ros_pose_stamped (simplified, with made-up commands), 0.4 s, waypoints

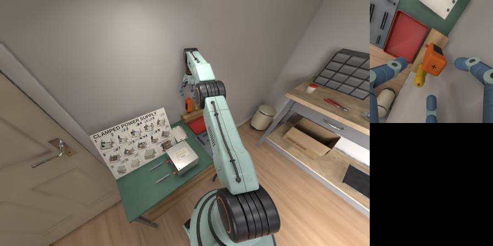R 629 -285 274, -1 0 -100, 100 -1 -1, 79, tips 0 -48 146, 41 24 147, -41 24 147. Base. Camera 34 165 769, 56 -39 -73, -57 -82 0
pose: {position: {x: 0.6290, y: -0.2853, z: 0.2742}, orientation: {x: -0.709, y: -0.705, z: 0.003, w: 0.001}}
gripper: {position: 0.0791}
thumb: {thumb_x: 0.0000, thumb_y: -0.0479, thumb_z: 0.1464}
index: {index_x: 0.0409, index_y: 0.0239, index_z: 0.1469}
middle: {middle_x: -0.0409, middle_y: 0.0239, middle_z: 0.1469}
base: {forward: 0.0000, left: 0.0000, turn_left: 0.000}

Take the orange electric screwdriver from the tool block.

pose: {position: {x: 0.6279, y: -0.2865, z: 0.2192}, orientation: {x: -0.703, y: -0.711, z: 0.000, w: 0.006}}
gripper: {position: 0.0684}
thumb: {thumb_x: 0.0000, thumb_y: -0.0429, thumb_z: 0.1464}
index: {index_x: 0.0369, index_y: 0.0209, index_z: 0.1469}
middle: {middle_x: -0.0369, middle_y: 0.0209, middle_z: 0.1469}
base: {forward: -0.0002, left: 0.0001, turn_left: 0.000}
